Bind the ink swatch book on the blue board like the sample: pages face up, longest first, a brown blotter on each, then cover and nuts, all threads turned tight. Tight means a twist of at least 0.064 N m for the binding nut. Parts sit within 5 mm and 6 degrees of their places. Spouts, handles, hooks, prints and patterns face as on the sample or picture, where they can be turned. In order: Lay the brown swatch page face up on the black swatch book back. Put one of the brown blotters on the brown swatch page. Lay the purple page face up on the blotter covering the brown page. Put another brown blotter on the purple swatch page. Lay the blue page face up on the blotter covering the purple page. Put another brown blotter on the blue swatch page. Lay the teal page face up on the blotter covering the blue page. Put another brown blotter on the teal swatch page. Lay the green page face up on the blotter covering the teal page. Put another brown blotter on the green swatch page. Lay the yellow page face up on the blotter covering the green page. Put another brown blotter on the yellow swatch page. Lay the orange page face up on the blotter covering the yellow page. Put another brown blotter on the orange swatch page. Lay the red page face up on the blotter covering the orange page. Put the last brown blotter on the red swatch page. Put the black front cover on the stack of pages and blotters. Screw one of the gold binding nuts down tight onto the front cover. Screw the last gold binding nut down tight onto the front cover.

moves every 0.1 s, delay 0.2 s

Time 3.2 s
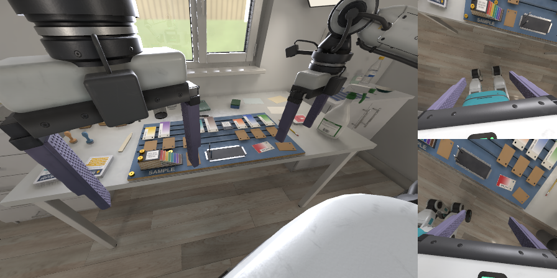C540 R567570336500600500585500552128e622525291 L480555284500600500585500552128e416502247 E468539

hold
B500500497
B500500489
B500500478
R501500500 B500500466
B500500456
R501500500 L501500500 B500500447
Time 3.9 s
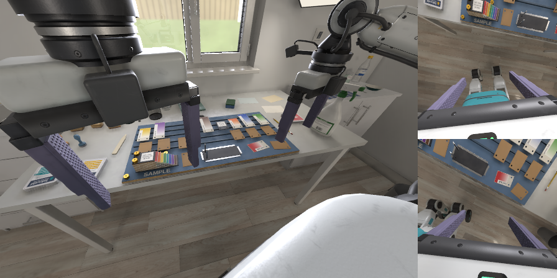C540 R567570336500600500585500552128e622525293 L480555284501600500585499552128e416502246 E468539

B500500440
R501500499 B500500433
B500500428
B500500425
B500500423
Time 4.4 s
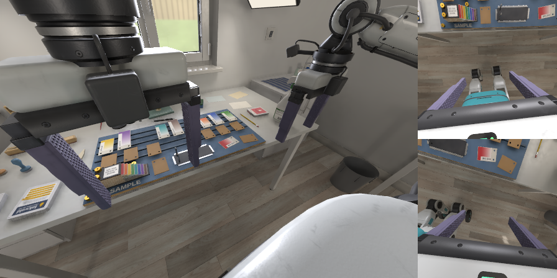C540 R567570336500600500585500552128e621525294 L480555284501600500585500552128e416502244 E468539

B500500423
B500500425
B500500428
B500500432
B500500438
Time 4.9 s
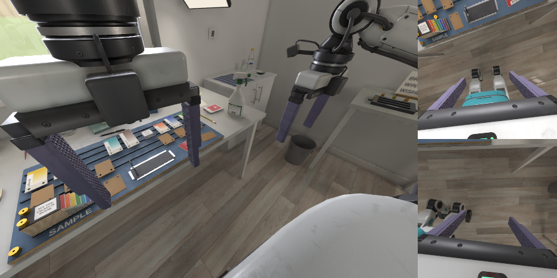C540 R567570336500600500585500552128e621525294 L480555284500600500585500552128e416502244 E468539

B500500446
B500500455
B500500465
R499500500 B500500476
B500500487
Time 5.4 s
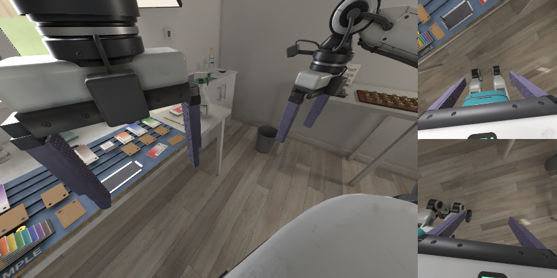C540 R567570336500600500585500552128e622525292 L480555284500600500585500552128e416502246 E468539

R499500501 L499500500 B502500496
B510500500
B521500501
B533500500
B544500500
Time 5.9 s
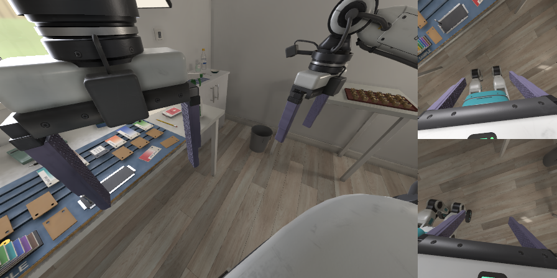C540 R567570337500600500585500552128e623525291 L480555284500600500585500552128e417502247 E468539

B552500499
B558500499
B562500500
B564500500
B563500500
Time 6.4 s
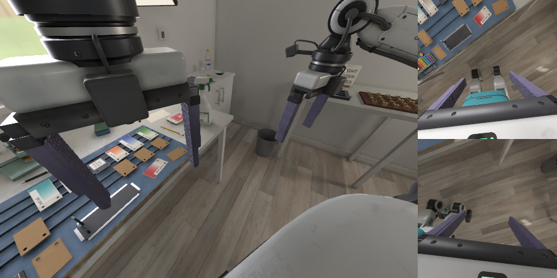C540 R567570337500600500585500552128e624525288 L480555284500600500585500552128e418502244 E468539

B561500500
B556500500
B549500499
B540500499
B530500500
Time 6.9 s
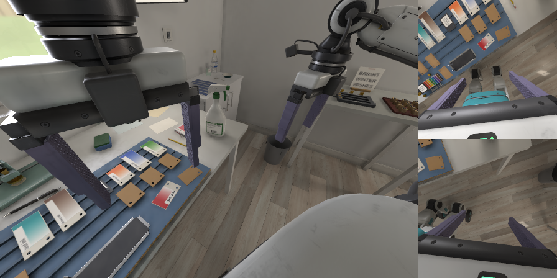C540 R567570336500600500585500552128e624525289 L480555284501600500585500552128e418502244 E468539

B518500500
B507500501
B501500508
B499500522
L499500500 B499500538
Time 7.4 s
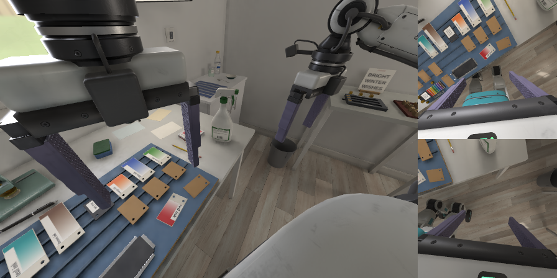C540 R567570336500600500585500552128e623525291 L480555284501600500585500552128e416502247 E468539

R498500500 B500500551
L499500500 B501500561
L499500500 B501500567
R499500501 B500500569
B500500567
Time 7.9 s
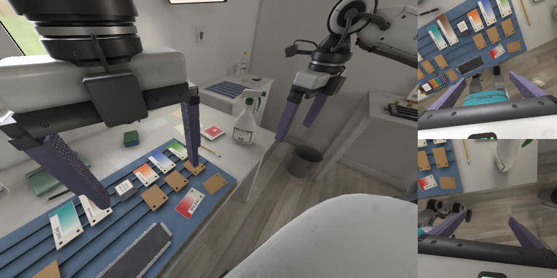C540 R567570336500600500585500552128e624525288 L480555284500600500585500552128e417502249 E468539

R500500500 B500500561
B500500551
B500500539
R501500500 B500500524
R501500500 B500500509
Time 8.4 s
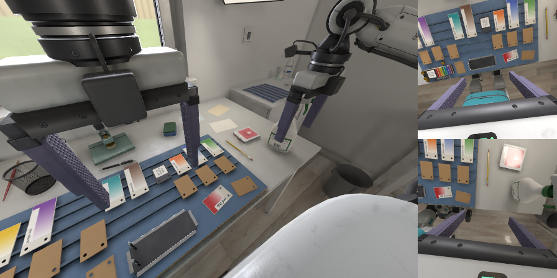C540 R567570337500600500585500552128e623525290 L480555284501600500585499552128e417502248 E468539

R501500499 L501500501
R501500499
hold
hold
E503501
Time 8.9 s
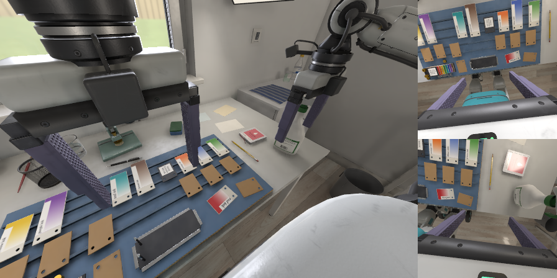C540 R567570336500600500585500552128e623525291 L480555284500600500585500552128e416502247 E468539

E521506
E551515
E582524
E600530
E598529
E575522
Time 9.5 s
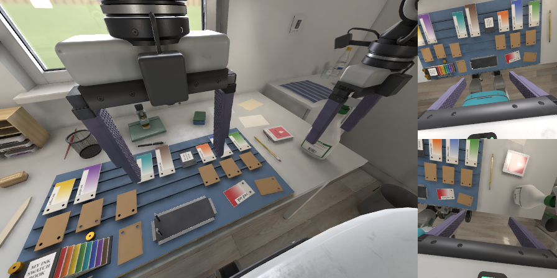C544 R590569319500600500595500531128e633524262 L493553288500600500595500531128e423501267 E482543

hold
hold
hold
hold
hold
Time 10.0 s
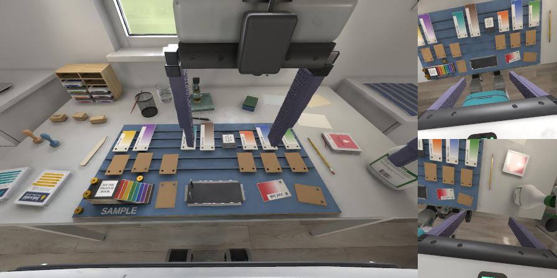C549 R613567287500600500600500500128e637522220 L512552289500600500600500500128e438499290 E500549

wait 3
R499502501500500501500
R498505502500501502500
R497509503500503503500e503511502
R495512505500503504500e504515504
R493515507501503506500e504519505
R490518509500504507500e504521507
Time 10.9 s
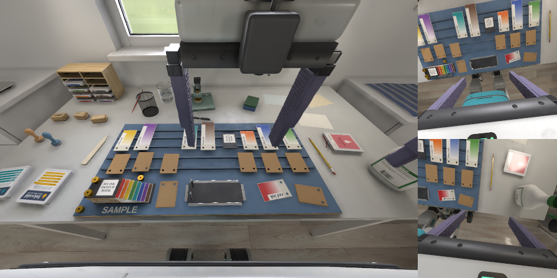C549 R613569288497600500600503498128e638524220 L512552289500600500600500500128e438499290 E500549

R485520511500503507500e503521513
R481521514500503507500e504524516
R477521516499502507500
R473520518499501506500
R469519519499500505500e498519527 Le499500500
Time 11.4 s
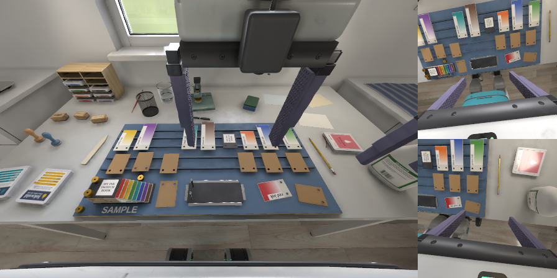C549 R606579293485599501598515492128e640536225 L512551289501600500600499500128e438499290 E500549

R466517520499499504500e497515530
R465514520499498502500e494509534
R465513518499497500500e492504535
R466509517500497498500e490500535
R468507516500497497500e489495534
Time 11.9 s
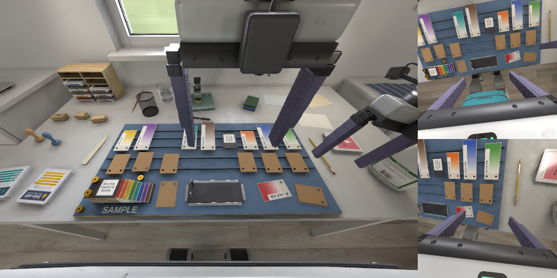C549 R589589304477597498597523492128e638546242 L512552289500600500600500500128e438499290 E500549

R472506515500497495500e489490531
R477504513501497494500e488488529
R481503511502497493500e488486525 Le499500500
R486502509502498493500e488484520
R489501508502498493500e490484516
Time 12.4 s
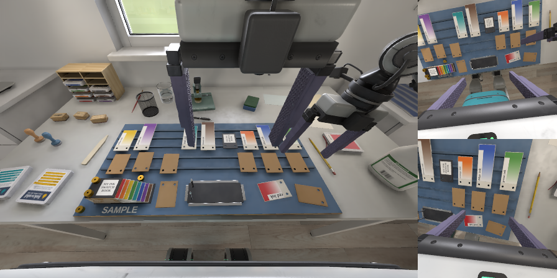C549 R572593312485599496599515498128e631542260 L512551289500600500600500500128e438499290 E500549

R493500507502499494500e490487514
R495500506502499495500e491487511
R497500504501500496500e494490507
R499500502501500497500
R500500501
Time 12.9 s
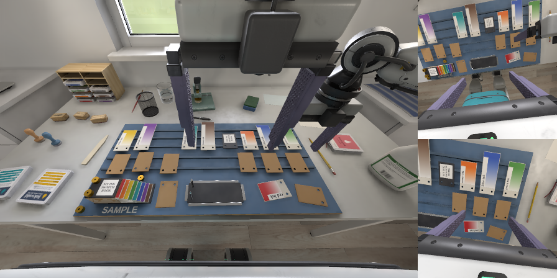C549 R567593317497600499600503501128e626534269 L512551289500600500600500500128e438499290 E500549

hold
hold
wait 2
L501501498499499499500
L503501494497497497500
L506501491494495496500e495500500
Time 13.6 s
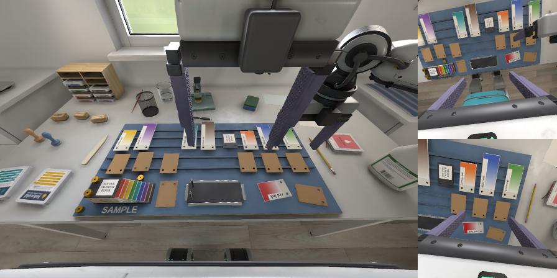C549 R566593317500600500600500501128e625533270 L512551289501600500600499500128e438499290 E500549

L508501488492493495500e493498499
L510500484490490493500e491500499
L512499480488488492500e488502500
L514497478485486491500e487502500
L517493477482484490500e485501499
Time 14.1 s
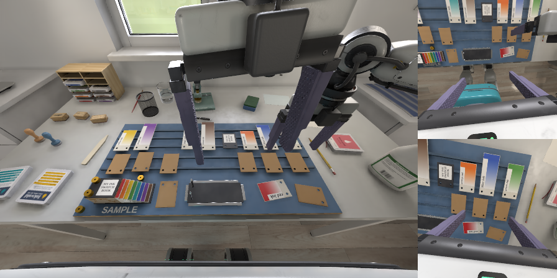C549 R566593317500600500600500501128e625533270 L516552282512598486598490515128e435499290 E500549

L519489476480481489500e483502498
L521483477477478489500e482503498
L524477479473475490500e481504498
L525471484470473490500e480504497
L526465491467470490500e478504496
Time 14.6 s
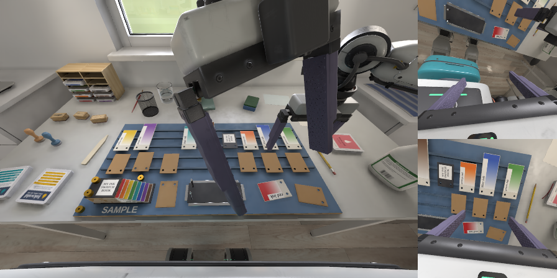C549 R566593317500600500600500501128e625533270 L527545269540583461583486554128e427500289 E500549

L525459501464468491500e477505496
L523455513460467492500e476507495
L520454526457465492500e475508494
L515455540454464493500e474508493
L507460555450463493500e474508492
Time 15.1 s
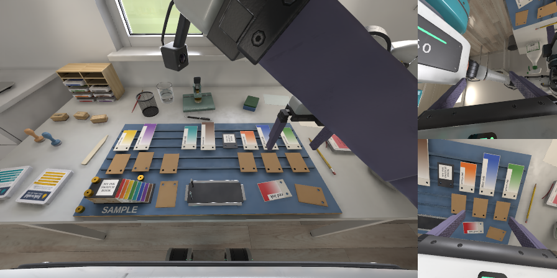C549 R566593317500600500600500501128e625533270 L540524270578542454538528588128e415502287 E500549

L498469570447462493500e474510491
L486481581443461493500e473512489
L475496586440463491500e474514490
L467510585440466489500
L466522581440469489500
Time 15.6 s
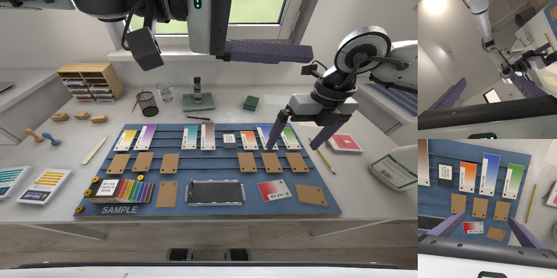C549 R566593317500600500600500501128e625533270 L539508306600503501497595530128e401506282 E500549

L468533576440471487500
L471543568441473486500e498528511
L473554557442476487500e502530513
L476564544442477488500e504529513
L479575530441478490500e508530514
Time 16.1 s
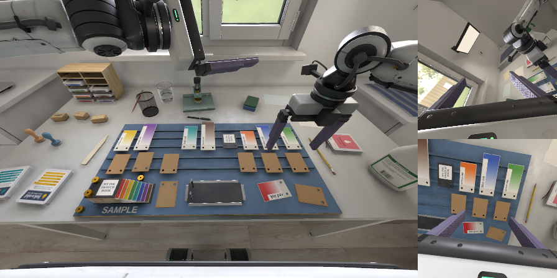C549 R566593317500600500600500501128e625533270 L521526347586513550531565431128e394518282 E500549

L483579518442478495500e513525515
L488575507449479501500e519517516
L492564501459481507500e525509517
L494552499467483511500e531504518
L493543497473484514500e534499517
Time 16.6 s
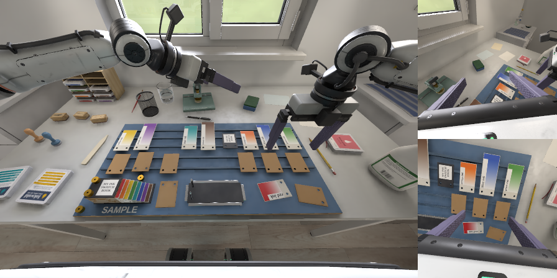C549 R566593317500600500600500501128e625533270 L512566358567559545567478429128e400532290 E500549

L492535494478485515500e533496514
L491528491481485515500e532498512
L491523489482486515500e532498510
L491519487484487514500e530497508
L491514485487488513500e526498506
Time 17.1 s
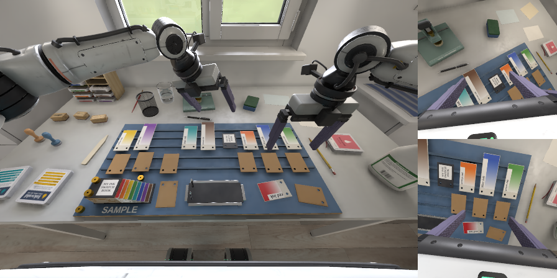C549 R566593317500600500600500501128e625533270 L508586355537589526590473466128e417533298 E500549

L492510485489489512500e524500505
L493507486490490511500e523500504
L494505487491491510500e521501503
L495503488493493508500
L496502490494495507500
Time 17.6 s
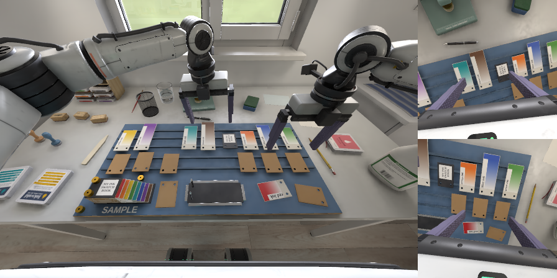C549 R566593317500600500600500501128e624533270 L503593347511599508599490492128e431532302 E500549

L496501492496496506500
L497500494497497504500
hold
hold
L500500500500500500500
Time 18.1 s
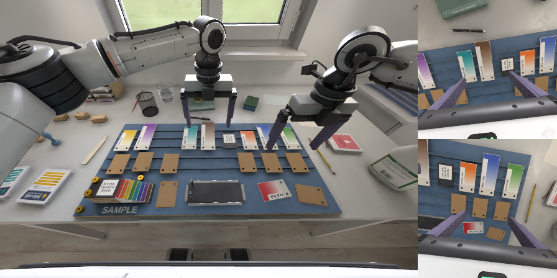C549 R566593317500600500600500501128e625533270 L501593343500600500600500501128e438532302 E500549

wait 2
L500506500
L500513500
L500525500
L500533500500500500460
L500528500500500500460
L500517500500500500460
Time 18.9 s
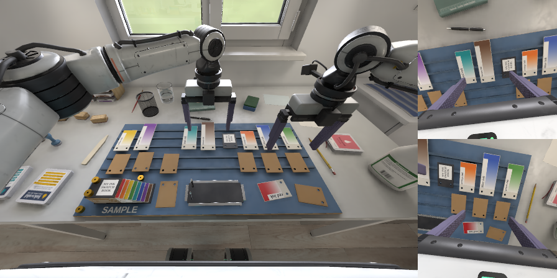C549 R566593317500600500600500501128e625533270 L501599343500600500600500501128e438535303 E500549

L500508500
hold
L500500500500500500460
L500499500500500500476
hold
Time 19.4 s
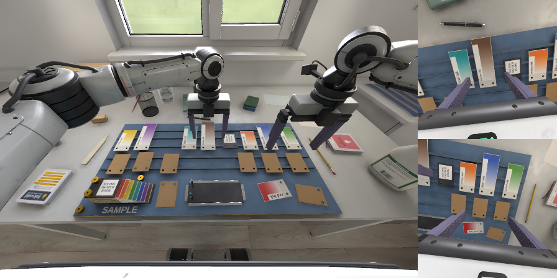C549 R566593317500600500600500501128e625533270 L501608343500600500600500501090e438540303 E500549

hold
hold
L499502499
L499505499
L498510499
L498515499
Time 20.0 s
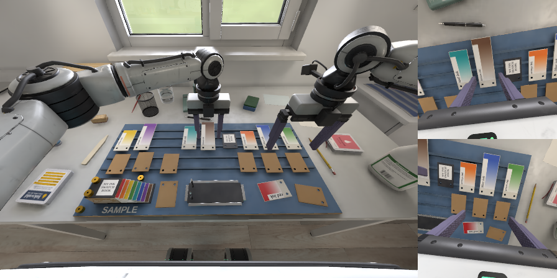C549 R566593317500600500600500501128e625533270 L501608342500600500600500501066e437540303 E500549

L499516499
L500514499500500500488
L500509500
L500504500
hold
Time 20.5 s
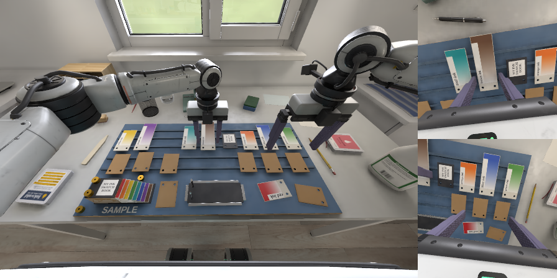C549 R566593317500600500600500501128e625533270 L500615342500600500600500501066e437544303 E500549

hold
hold
hold
hold
L500500500500500500496
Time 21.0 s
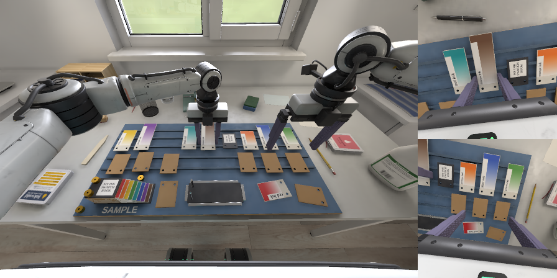C549 R566593317500600500600500501128e625533270 L500616342500600500600500501057e437544303 E500549

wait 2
R503502500 L500494500
R507507500 L500486500
R516515501 L500473498500502500500e499483500
R525523502500500500460 L500465494500505500500
R529526502500500500460 L500471483500514500500
R528525502500500500460 L501484471500525500500
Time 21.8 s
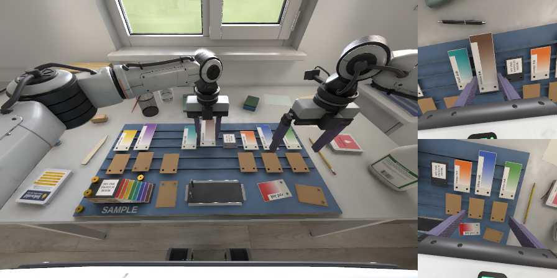C549 R572598318500600500600500501128e626534268 L500607341500600500600500498057e436540303 E500549

R520518502 L501494461500535500500
R510510501500500500460 L501498453499541501500
R504503500500500500478 L501500449499544501500e488498498
R501500500 L502501448499546500500e490497498
L502501448499546500500
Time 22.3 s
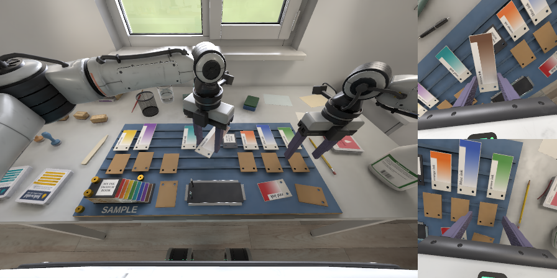C549 R582608318500600500600500501088e631539262 L501601322500600501582500443057e429537302 E500549

L501500450499544501500
L501500456499538501500
R500500500 L502500464499531500500
L501500477499520500500
L500500489499510500500
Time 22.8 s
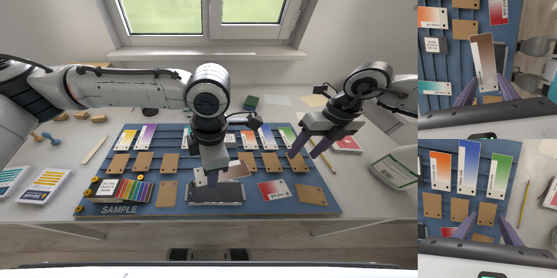C549 R582607319500600500600500501066e631539261 L502601296500600501516501401057e427536301 E500549

L500500496500504500500
L500500499500501500500
hold
hold
hold
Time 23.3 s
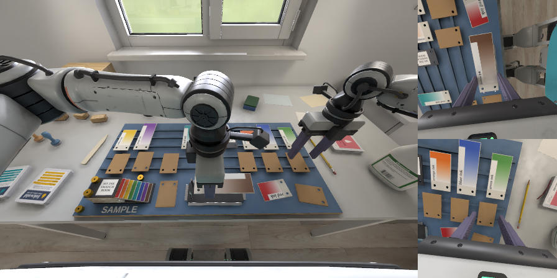C549 R582607319500600500600500501066e631539261 L502600291500600500501500400057e428537302 E500549

L497500500
R500501500 L494500500
R499502500 L489501499
R499504499 L486501499
R499505499 L489504500
R500507499 L495507500
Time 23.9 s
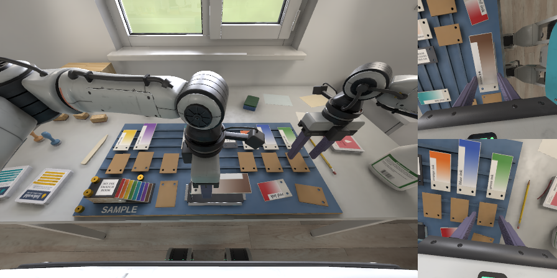C549 R582608319500600500600500501066e631539261 L499601291500600500501500400057e425537301 E500549

R500509499 L498511499
R500510499 L500514499
R500509500 L500519500
R500508500 L500523500
R499507500 L500523500
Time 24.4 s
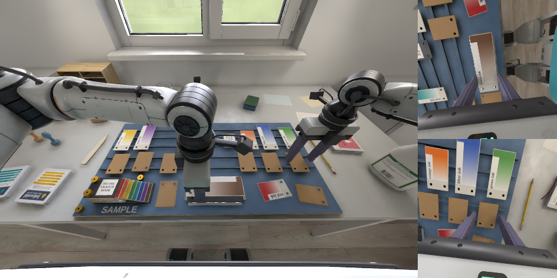C549 R582612318500600500600500501066e631540261 L496605291500600500501500400058e422540300 E500549

R500506500500500499488 L500519500500501500510e499505500
R500504500 L500511500500501500509e499501500
Le500500500
hold
R500500500
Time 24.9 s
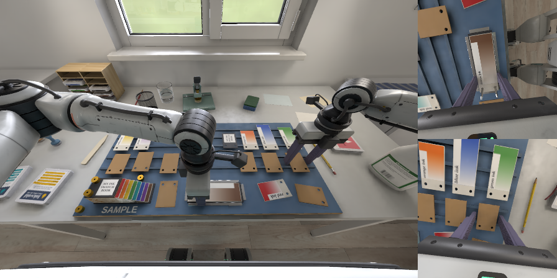C549 R582616318501600500600499501066e630541262 L496616291500600500500500400057e422544300 E500549

hold
hold
R500500500500500500496
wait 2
R500493500 L500494500
R500484500500501500500 L500486500
R497471499500503500500 L500474500
R490464496500506500500e499487501 L500465501500499500500
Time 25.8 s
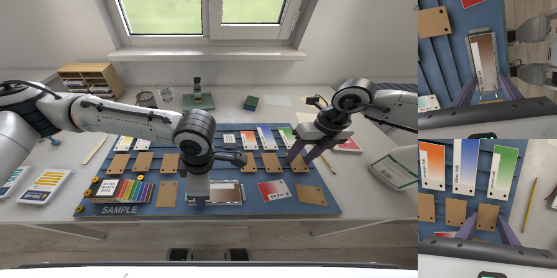C549 R582615318500600500600500501057e630541262 L496615291500600500500500400066e422544300 E500549

R475472491500513500500e494488510 L496471503500497500500
R460487487500522500500e489492518 L491484508500493500500
R448496483499529500500e482493527 L480494518500485500500
R440499480499534501500e476493532 L469499527500477500500
R436500478500536501500 L459500535500470500500
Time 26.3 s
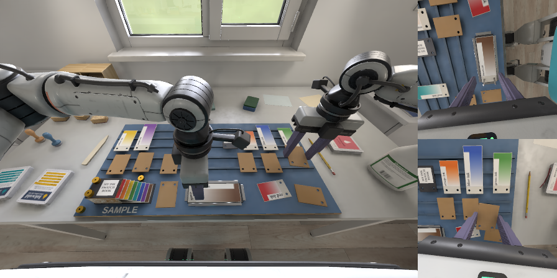C549 R571602315501600500598500480057e628537266 L494602292500600500506500400066e420537300 E500549

R436500478500536501500 L454500539500466500500
R436500478500537501500 L452500541500464500500
R436501478499537501500 L452500542500464500500
R436501478500536501500 L452501541500464501500
R438500479500536501500e443490527 L452501541501464501500e481498486
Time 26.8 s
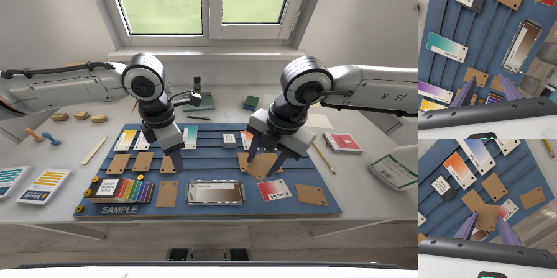C549 R537601303501600500565499424057e610532286 L472601311500600500559499419066e400538291 E500549

R444499482500533501500e447490520 L452501541501465501500e485497488
R453499485500527501500e455492513 L453502540501466500500
R469500490500518501500e471496507 L459509535500469500500
R485500495500509501500 L467515529500475501500
R495500499500504501500 L480514519501485501500
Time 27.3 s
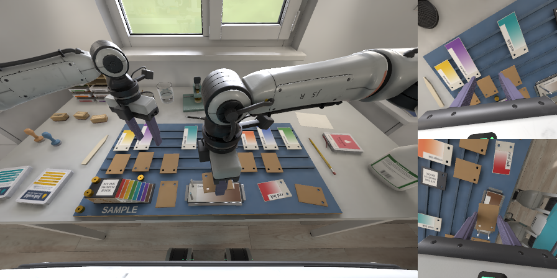C549 R506601292501600499509499400057e580527299 L446602334501600500597499474066e390538283 E500549

R499500500500501501500 L491510509501493501500
L496504503501497501500
L500501501
hold
hold
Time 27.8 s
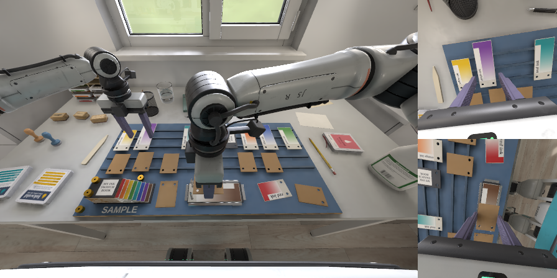C549 R502601291500600499501499400057e576527300 L435607342500600500600500502066e390541283 E500549

hold
hold
R497500500
R494500500 L500501500
R490501500 L499502499
R487502500 L499504498
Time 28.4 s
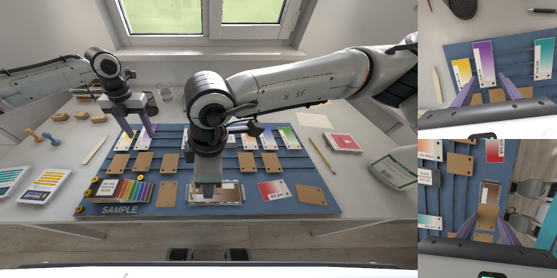C549 R501601291500600499501499400057e576527300 L435607342500600500600500501066e390541283 E500549

R490504500500499500500 L499506498
R496507500 L498507499500500499500
R499510500 L499508499
R500513499 L499509499
R500519500 L500510500
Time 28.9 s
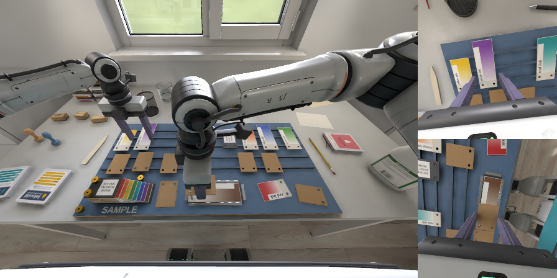C549 R497603291500600499502499400057e571528301 L435610342500600500600500501066e389542282 E500549

R500523500 L500509500
R500522500 L500507500
R500517500500500500510 L500505500500501500488
R500510500500500500509 L500503500
L500502500
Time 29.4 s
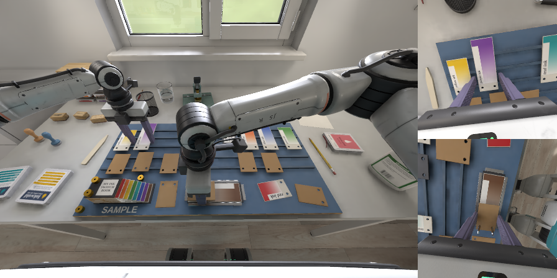C549 R497614290500600499502499400057e570534302 L435615342500600500600500501066e389544282 E500549

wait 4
L500500500500500500496
hold
hold
R500494500 L500493500
R500488500 L501484500
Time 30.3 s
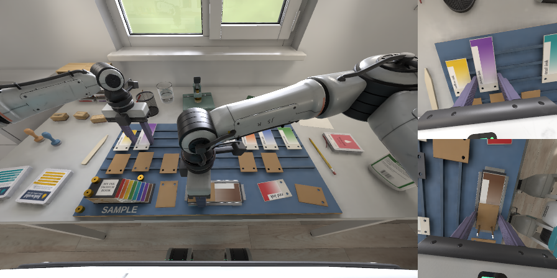C549 R497615290500600499502499400066e570535302 L435616342500600500600500500058e389544282 E500549

R502483500500502500500 L503472498500502500500
R506481500500506500500e503494498 L508466494500505501500e501484501
R516488500500516500500e517490496 L519473485500513501500e501486502
R528496500500526500500 L532487475500522500500e504492503
R539499501500536500500 L543496467499529500500
